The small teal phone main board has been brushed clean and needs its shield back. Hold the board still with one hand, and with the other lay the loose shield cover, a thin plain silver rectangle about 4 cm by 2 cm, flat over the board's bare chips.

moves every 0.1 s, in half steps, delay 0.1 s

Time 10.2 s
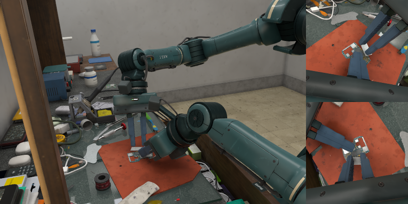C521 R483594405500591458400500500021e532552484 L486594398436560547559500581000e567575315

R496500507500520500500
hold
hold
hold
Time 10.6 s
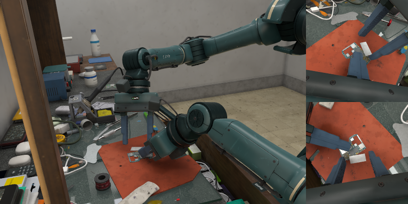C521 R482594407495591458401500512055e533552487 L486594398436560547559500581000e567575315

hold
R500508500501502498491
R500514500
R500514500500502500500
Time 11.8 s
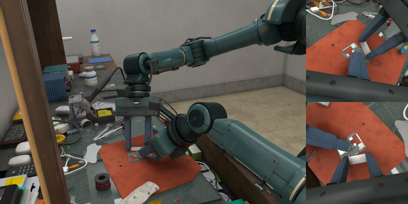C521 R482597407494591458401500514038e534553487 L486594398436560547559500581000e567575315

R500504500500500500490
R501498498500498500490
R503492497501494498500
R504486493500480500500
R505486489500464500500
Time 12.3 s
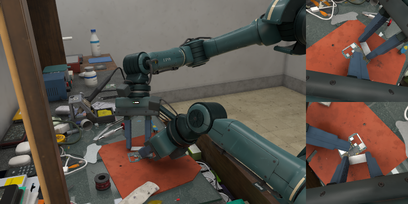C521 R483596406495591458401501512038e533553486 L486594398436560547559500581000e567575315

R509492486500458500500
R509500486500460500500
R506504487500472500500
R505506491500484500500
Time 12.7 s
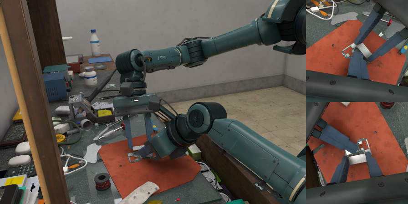C521 R484595403507591458401500484038e530552481 L486594398436560547559500581000e567575315

hold
L500508500
hold
hold
R500504500
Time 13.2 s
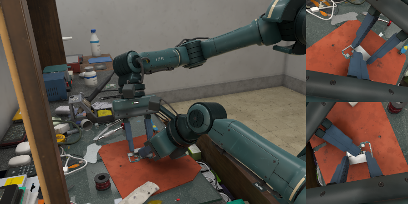C521 R485595402510591459403500477038e530553480 L486594398436560547559500581000e567575315

R500506500
R500506500
R498506499
hold
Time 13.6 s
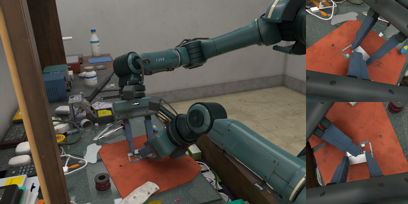C521 R485596402510591459403500477038e530553480 L486594398436560547559500581000e567575315

hold
R500502500
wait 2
R500500500500500500510
R500500500500500500507
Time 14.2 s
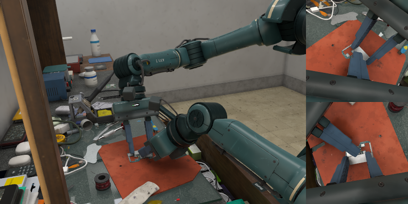C521 R485597402510591459403500477038e530553480 L486594398436560547559500581000e567575315

hold
hold
hold
R499492502
R498482506
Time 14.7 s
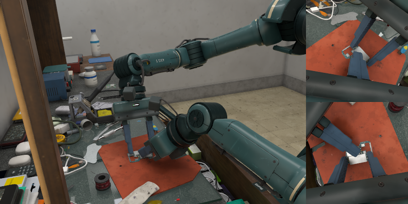C521 R485597402510591459403500477045e530553480 L486594398436560547559500581000e567575315

R495466515
R494452525500498500530 L501506498
R491438535 L506496495499500497500
R489430541 L512480489497500495500
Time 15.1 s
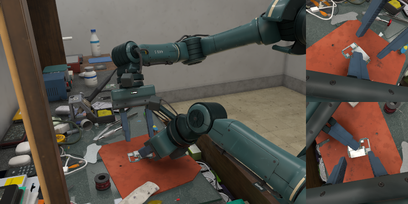C521 R484588406510591459403500476054e530550482 L486594398436560547559500581000e567575315

R488430545 L525454479494500492500
R491436541 L541438469493500489540
R492452531 L551432464493500489540
R497470518 L551432464492500491540
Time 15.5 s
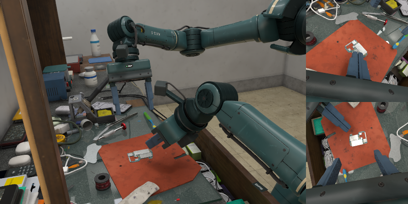C521 R482573415510591459403500476075e530544486 L493584393439566544559500581005e566571310

R498486508 L541446471495500494540
L527466481499500496540
R500500500 L513484492499500497533
hold
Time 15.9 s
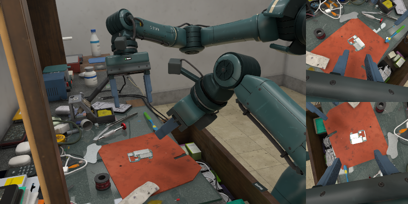C521 R482571417510591459403500476075e530542487 L500573387442569543559500581041e566566304

hold
hold
hold
hold
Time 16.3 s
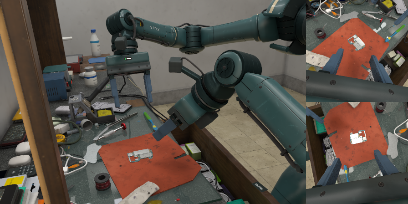C521 R482571417510591459403500476075e530542487 L501573387442570542559500581060e566566304

hold
hold
hold
hold
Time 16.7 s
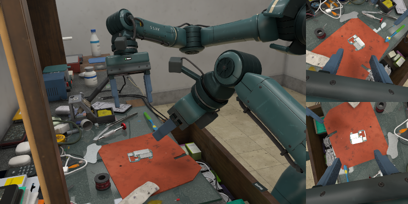C521 R482571417510591459403500476075e530542487 L501573387442570542559500581060e566566304

hold
hold
hold
hold
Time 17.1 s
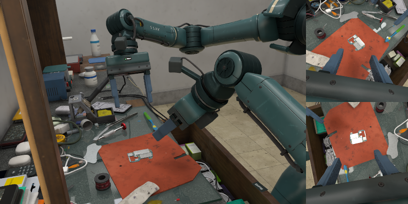C521 R482571417510591459403500476075e530542487 L501573387442570542559500581060e566566304

done
